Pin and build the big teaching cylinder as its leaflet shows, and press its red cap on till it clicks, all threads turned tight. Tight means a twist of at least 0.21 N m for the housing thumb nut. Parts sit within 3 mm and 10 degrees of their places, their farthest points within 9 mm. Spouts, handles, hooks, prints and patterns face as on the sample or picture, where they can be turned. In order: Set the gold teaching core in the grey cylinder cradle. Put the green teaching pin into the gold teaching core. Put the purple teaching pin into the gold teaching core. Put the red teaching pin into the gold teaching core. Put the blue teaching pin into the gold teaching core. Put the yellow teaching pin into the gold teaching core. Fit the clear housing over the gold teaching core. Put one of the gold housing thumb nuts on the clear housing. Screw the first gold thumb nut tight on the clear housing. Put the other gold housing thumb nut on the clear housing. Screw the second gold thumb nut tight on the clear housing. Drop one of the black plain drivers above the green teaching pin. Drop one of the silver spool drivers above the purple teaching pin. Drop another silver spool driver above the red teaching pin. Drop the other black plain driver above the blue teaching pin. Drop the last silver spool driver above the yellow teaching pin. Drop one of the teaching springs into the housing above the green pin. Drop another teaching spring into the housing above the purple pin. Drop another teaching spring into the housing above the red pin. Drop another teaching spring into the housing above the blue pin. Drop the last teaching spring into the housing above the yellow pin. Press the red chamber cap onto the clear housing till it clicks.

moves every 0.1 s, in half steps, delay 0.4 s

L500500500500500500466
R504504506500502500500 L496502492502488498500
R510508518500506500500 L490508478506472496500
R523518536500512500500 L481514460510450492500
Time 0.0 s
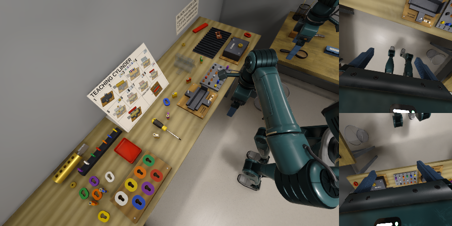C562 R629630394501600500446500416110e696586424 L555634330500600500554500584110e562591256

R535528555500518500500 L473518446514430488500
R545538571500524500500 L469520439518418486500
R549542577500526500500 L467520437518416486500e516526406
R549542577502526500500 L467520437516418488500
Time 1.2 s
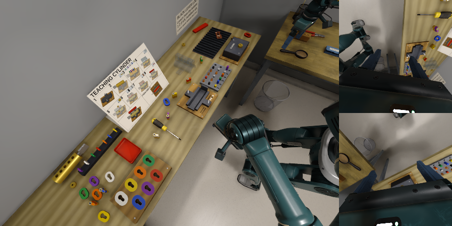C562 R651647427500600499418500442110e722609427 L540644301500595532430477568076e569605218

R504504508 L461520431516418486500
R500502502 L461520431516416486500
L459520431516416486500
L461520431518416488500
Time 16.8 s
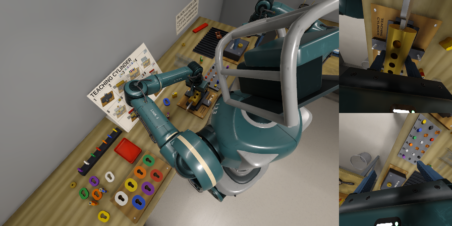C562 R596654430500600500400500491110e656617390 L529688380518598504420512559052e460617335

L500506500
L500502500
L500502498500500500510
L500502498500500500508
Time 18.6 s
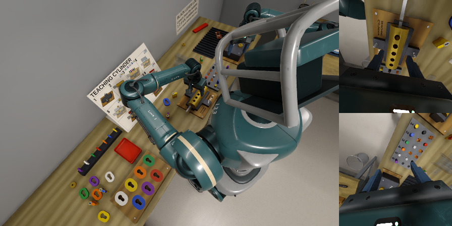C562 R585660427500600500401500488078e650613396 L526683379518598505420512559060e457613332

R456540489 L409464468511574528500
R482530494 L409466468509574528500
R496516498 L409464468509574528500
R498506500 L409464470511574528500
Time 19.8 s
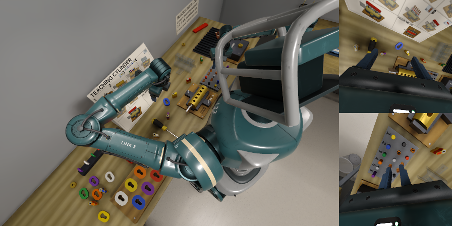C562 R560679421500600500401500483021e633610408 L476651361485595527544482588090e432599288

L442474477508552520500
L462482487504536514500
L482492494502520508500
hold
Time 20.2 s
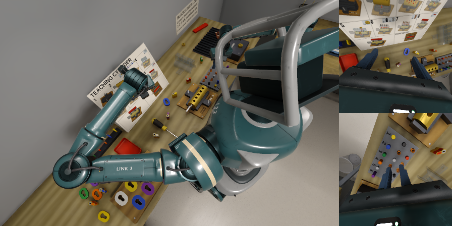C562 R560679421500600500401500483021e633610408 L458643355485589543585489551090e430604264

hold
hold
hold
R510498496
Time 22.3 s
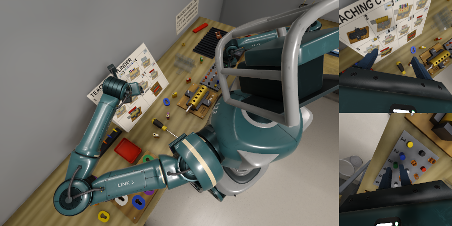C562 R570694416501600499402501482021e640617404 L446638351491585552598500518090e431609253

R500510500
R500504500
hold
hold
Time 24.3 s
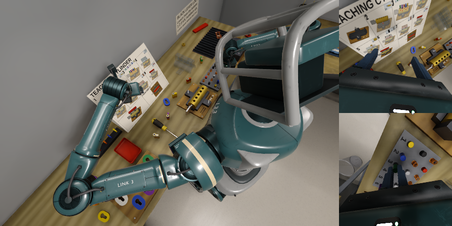C562 R570694416501600499402501482012e640616404 L446638351491585552598500518090e431609253

R420500419
R420502417500500502500
R421502421
R420500419e388482520
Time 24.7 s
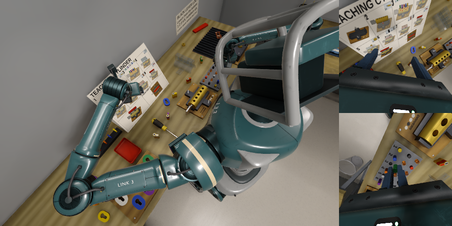C562 R563680408501600500402501483012e636611406 L446638351491585552598500518090e431609253

R420500419e380480510
R423500421e380488500
R427504425e388496494
R435506435e402500488
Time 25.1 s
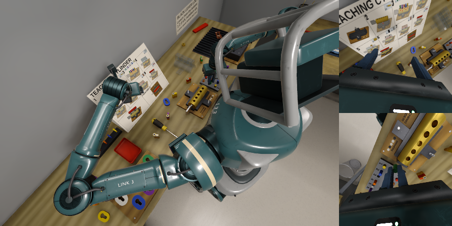C562 R548679394501600500402501483012e615607413 L446638351491585552598500518090e431609253

R455516457e436506491
R478524478
R494518494
R500508500500500502500
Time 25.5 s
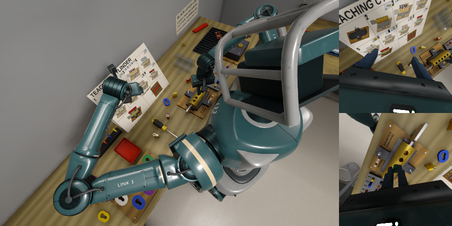C562 R529680376501600500402501483012e590604414 L446638351491585552598500518090e431609253

hold
hold
hold
R500502500
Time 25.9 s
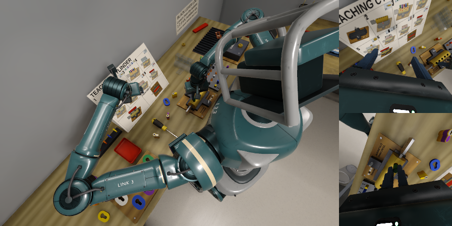C562 R523683370500600500402500483012e580606413 L446638351491585552598500518090e431609253

R498504502
R498506504
R498506504
R500506502
R500508500
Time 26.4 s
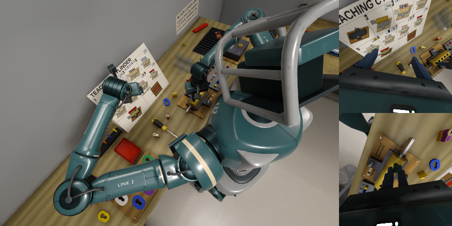C562 R523684370500600500402500483012e580606413 L446638351491585552598500518090e431609253

R500510500
R500512500
R500512500
R500512500
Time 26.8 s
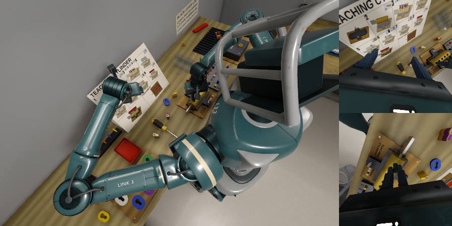C562 R523685370500600500401500483012e580607413 L446638351491585552598500518090e431609253

R500512500
R500512502
R500510502
R498508500500500500510
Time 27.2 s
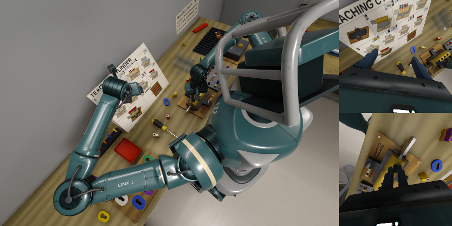C562 R523687370500600500402500483012e580608413 L446638351491585552598500518090e431609253

R500506500500502500509
hold
hold
hold
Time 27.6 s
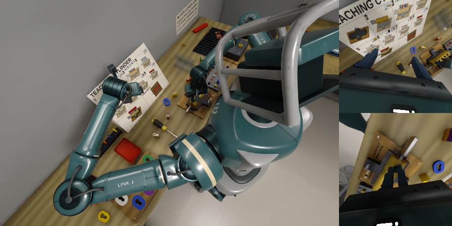C562 R523690370500600500402500483012e579610413 L446638351491585552598500518090e431609253

hold
R504488504
R512476512
R533478537
R555490561
R569498577e608494510
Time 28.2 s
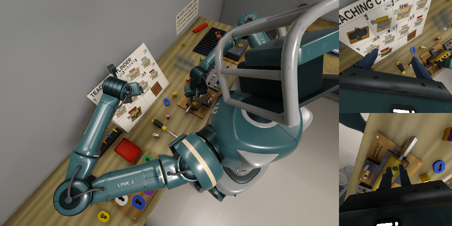C562 R523690370500600500401500483021e579610413 L446638351491585552598500518090e431609253

R572498581
R572500581500498498500
R572500581
R572500581
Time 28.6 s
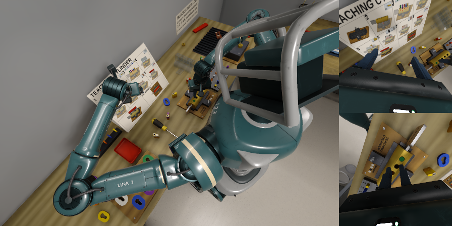C562 R529687377500600500401500484021e590608415 L446638351491585552598500518090e431609253

R574500581
R574500581e587506470
R572500581
R572500583
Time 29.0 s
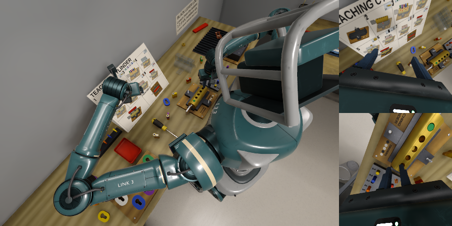C562 R545687394500600500402500483021e613609414 L446638351491585552598500518090e431609253

R574500581
R574500581
R572500581
R567508577
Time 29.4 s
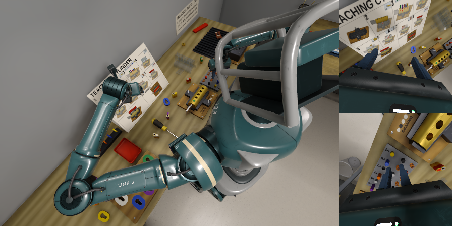C562 R560687411500600499402500483021e632611408 L446638351491585552598500518090e431609253

R561516569e520504486
R537526543
R516530520
R504522504
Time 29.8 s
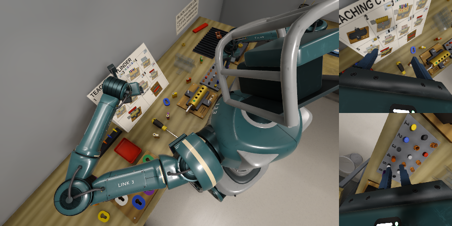C562 R576687427500600499402500483021e644615401 L446638351491585552598500518090e431609253

hold
hold
hold
hold
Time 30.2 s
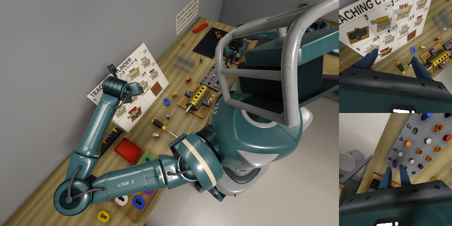C562 R585692437500600499402500483021e646616400 L446638351491585552598500518090e431609253

R500504498
R502508498
R502510498
R502510498
R500514500
R500518500
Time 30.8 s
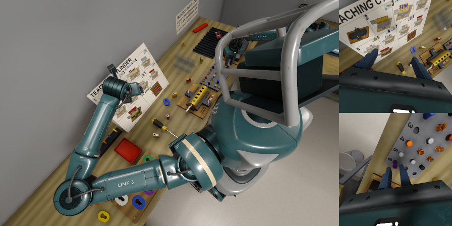C562 R585693437501600500402500483021e646616400 L446638351491585552598500518090e431609253

R500514500
R500508500
R500504500
hold
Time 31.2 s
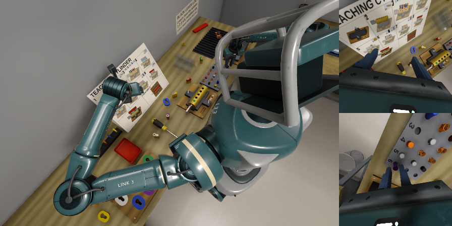C562 R585695437501600499402500483021e646617400 L446638351491585552598500518090e431609253

hold
R500500500500500500479
hold
hold
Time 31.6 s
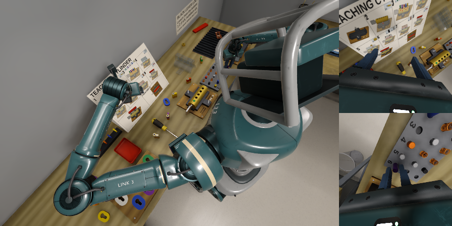C562 R585697437501600499402500483021e645617400 L446638351491585552598500518090e431609253

hold
hold
hold
hold
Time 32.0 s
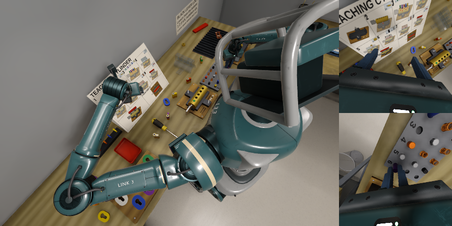C562 R585697437501600499402501483013e645617400 L446638351491585552598500518090e431609253

hold
R500488500
R500472500
R500446500
R498426496
R484420480
R465426463
R445452443
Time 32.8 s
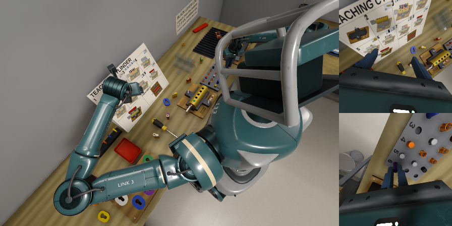C562 R585695437501600499402501483012e646617400 L446638351491585552598500518090e431609253

R433482429e470478521
R427500421500500500500e458476527
R426502419e451476529
R429502421
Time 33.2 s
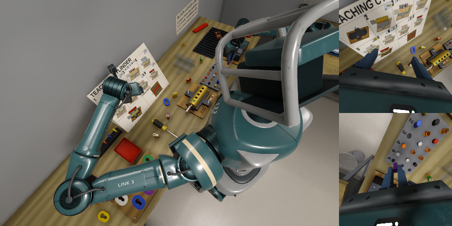C562 R581679433500600500402500483012e647615399 L447638351491585552598500518090e431609253

R427500421
R427500421
R424502419
R425500421e406476526
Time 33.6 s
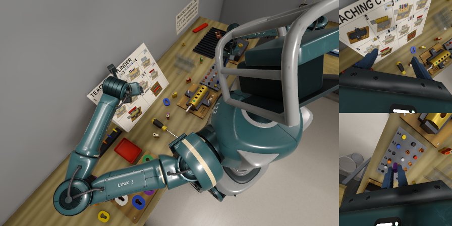C562 R569677420501600500402501483012e639610404 L446638351491585552598500518090e431609253

R427500423e398472518
R427500421
R429502423
R433504427
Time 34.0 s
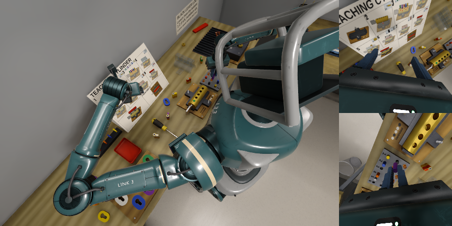C562 R551677401501600500402501483012e623606411 L446638351491585552598500518090e431609253

R439508437
R461516459
R482522482
R496518496
